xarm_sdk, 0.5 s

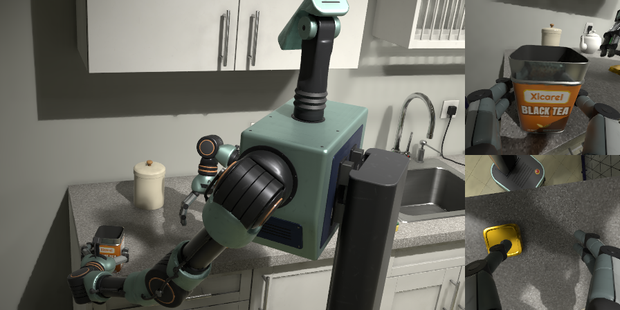R 445 -325 82, -7 24 -97, 78 62 10, 99, tips 0 -59 145, 12 58 147, -12 58 147. L 611 -72 55, 38 -91 -17, -92 -39 0, 71, tips 0 47 146, 12 -41 147, -12 -40 147. Camera -265 1072 950, 38 -84 -38, -90 -43 7
right.set_servo_cartesian([444.9, -324.7, 82.0, 174.1, -13.3, 129.8])
right.set_gripper_position(670)
right.move_thumb(0.0, -58.8, 145.4)
right.move_index(11.5, 57.7, 146.7)
right.move_middle(-11.5, 57.7, 146.7)
left.set_servo_cartesian([611.3, -71.9, 55.3, -179.6, -80.1, -67.6])
left.set_gripper_position(477)
left.move_thumb(0.0, 47.4, 146.0)
left.move_index(11.5, -40.5, 147.0)
left.move_middle(-11.5, -40.5, 146.9)

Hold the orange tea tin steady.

right.set_servo_cartesian([382.6, -380.3, 64.8, 180.0, -14.2, 134.9])
right.set_gripper_position(674)
right.move_thumb(0.0, -59.1, 145.3)
right.move_index(11.5, 58.0, 146.6)
right.move_middle(-11.5, 58.1, 146.7)
left.set_servo_cartesian([611.2, -72.0, 54.9, -179.8, -80.0, -67.3])
left.set_gripper_position(353)
left.move_thumb(0.0, 9.3, 136.6)
left.move_index(11.5, -10.5, 139.7)
left.move_middle(-11.5, -10.4, 139.7)
